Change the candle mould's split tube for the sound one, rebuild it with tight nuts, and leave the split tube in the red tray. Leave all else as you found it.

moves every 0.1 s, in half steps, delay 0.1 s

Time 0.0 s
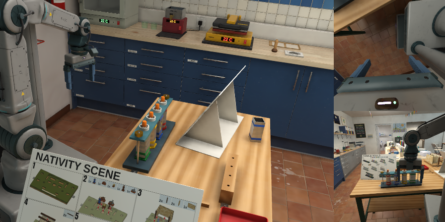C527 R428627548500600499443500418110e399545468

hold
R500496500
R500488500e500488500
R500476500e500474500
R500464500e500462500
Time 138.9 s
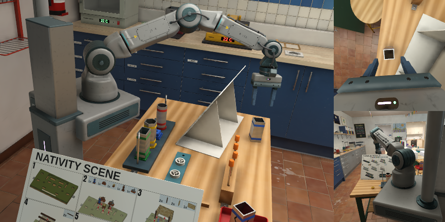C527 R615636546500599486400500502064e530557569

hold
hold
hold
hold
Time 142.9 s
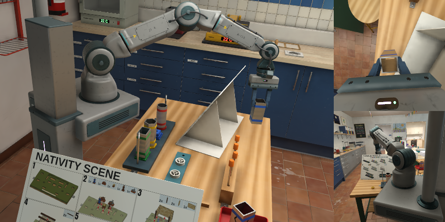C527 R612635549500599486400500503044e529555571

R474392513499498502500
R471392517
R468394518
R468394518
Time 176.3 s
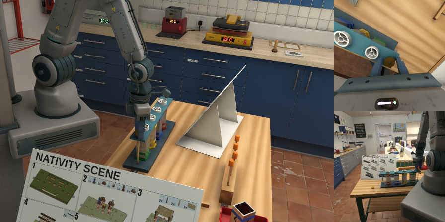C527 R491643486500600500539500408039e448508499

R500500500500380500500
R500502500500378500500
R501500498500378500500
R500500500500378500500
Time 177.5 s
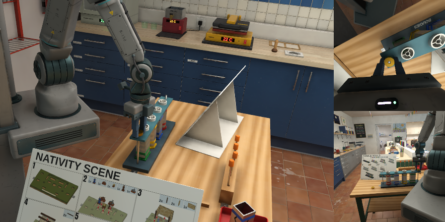C527 R491643486500600500559500581027e443510484

hold
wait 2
R500500500500526500500
R500500500500574500500
R500500500500610500500
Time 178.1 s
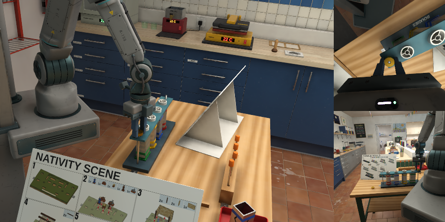C527 R491643486500600500576500564027e444510486

R500500500500620500500
R500500500500622500500
R500500500502622501500
R500500500502622499500
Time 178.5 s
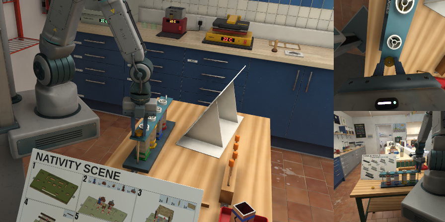C527 R491643486500600500598500481027e446509492

R500500500501622498500
R500500500500622500500
R500500500500622500500
R500500500501622498500
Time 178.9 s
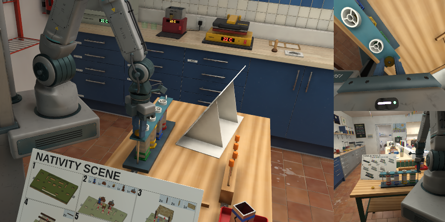C527 R491643486500600500556500417027e447508497

R500500500502622499500
R500500500502622499500
R500500500502622501500
R500500500502622501500
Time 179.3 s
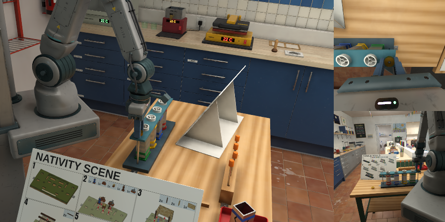C527 R491643485500600500459500409027e450508503

R500500500502622499500
R500500500502622499500
R500500500502622499500
R500500500502622499500
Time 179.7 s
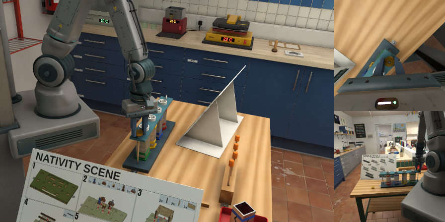C527 R491643485500600500407500464027e451509507

R500500500502620499500
R500500500501622498500e507502519
R500500500500622500500
R500500500502622501500
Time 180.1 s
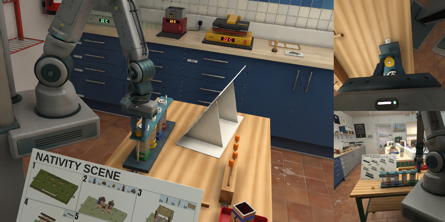C527 R491643485500600500420500560027e454509513

R500500500501622498500
R500500500500622500500
R500500500502622501500
R500500500502620499500
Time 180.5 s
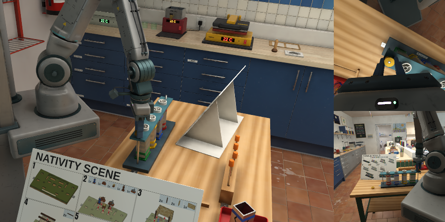C527 R491643485500600500486500599027e456511519

R500500500502620501500
R500500500502594501500
R500500500500548500500
hold
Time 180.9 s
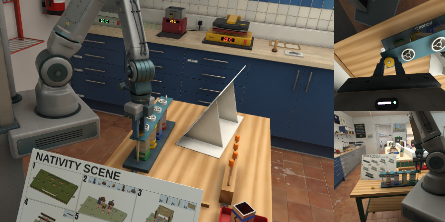C527 R491643485500600500557500582027e459513527

hold
hold
R500500500500500500512
hold
hold
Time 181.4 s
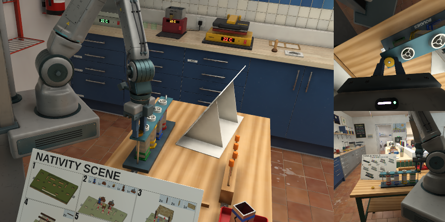C527 R491643485500600500559500581036e460513527

hold
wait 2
R500500500500472500500
R500500500500426500500
R500500500500392500500
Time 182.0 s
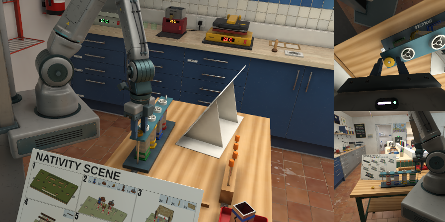C527 R491643485500600500546500589039e459513525

R500500500500380500500
R500500500500378500500
R500498500500378500500
R500498500500378500500
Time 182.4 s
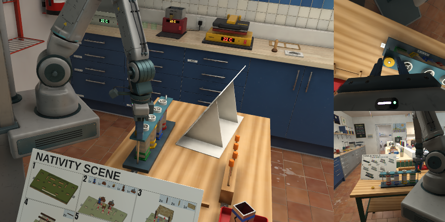C527 R491644485500600500461500592039e455510517

R500500500498378499500
R500500500498378499500
R500500500500378500500
R500500500500378500500
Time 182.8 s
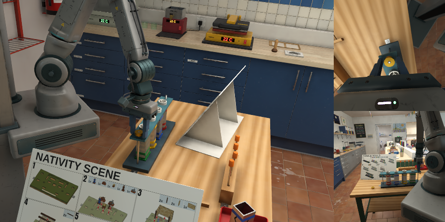C527 R491643485500600499404500527039e453509511

R500500500500378500500e487496465
R500498500500380500500
R500498500500380500500
R500500500498378499500
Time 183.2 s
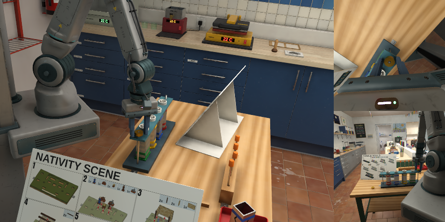C527 R491643485500600500413500451039e451508506

R500502500498378499500
R500500500499378502500
R500500500499378502500
R500500500498378499500
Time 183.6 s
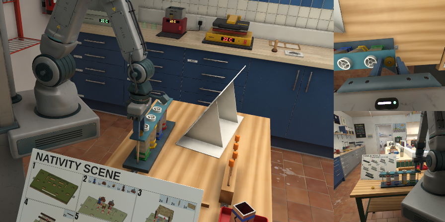C527 R491643486500600500484500401039e449508501

R500500500498378499500
R500500500500380500500
R500500500500380500500
R500500500500378500500
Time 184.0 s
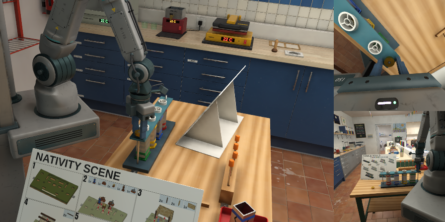C527 R491643486500600500567500426039e448508496

R498500499498378499500
R500500500498378499500
R500500500500378500500e489506466
R500500500499378502500
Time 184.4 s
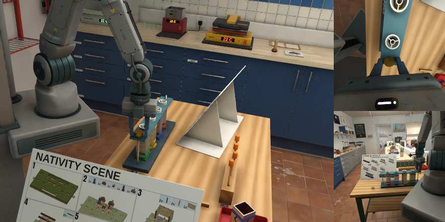C527 R491643486500600500600500506039e446509491

R500500500500380500500
R500500500500406500500
R500500500500452500500
R500500500500488500461
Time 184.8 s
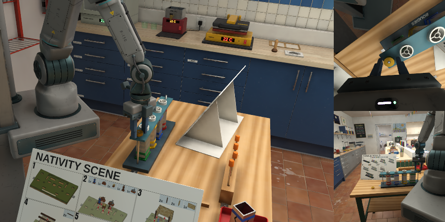C527 R491643486500600500560500580039e444510484

hold
hold
R500500500500500500500
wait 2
R500500500500528500500
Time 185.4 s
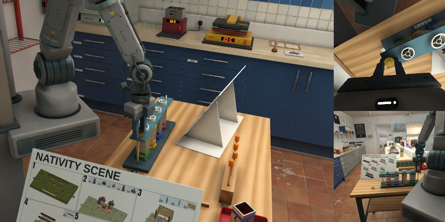C527 R491643486500600500559500581027e444510484

R500500500500574500500
R500500500500608500500
R500500500500620500500
R500500500500622500500
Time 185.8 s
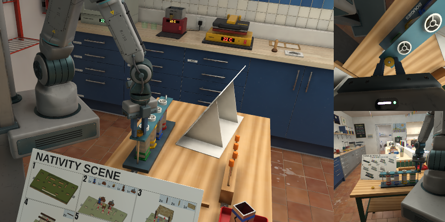C527 R491643486500600500589500546027e445510487

R500500500501622498500
R502500501501622498500
R502500501501622498500
R502500501501622498500
